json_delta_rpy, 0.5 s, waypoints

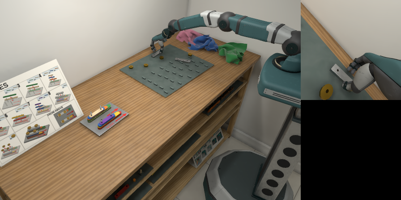R 827 -172 37, -1 -6 -100, 99 -15 0, 34, tips 15 22 124, 24 71 125, 6 71 125. Base. Camera 107 1243 924, 36 -68 -64, -87 -49 3

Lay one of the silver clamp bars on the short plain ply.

{"arm": {"position": {"x": -0.4, "y": -0.4, "z": -13.0}, "rotation": {"roll": -0.1, "pitch": 0.0, "yaw": -0.1}, "grip": 0.29, "thumb": {"thumb_x": 0.0, "thumb_y": 5.0, "thumb_z": 0.0}, "index": {"index_x": 0.0, "index_y": -4.0, "index_z": 0.0}, "middle": {"middle_x": 0.0, "middle_y": -4.0, "middle_z": 0.0}}}
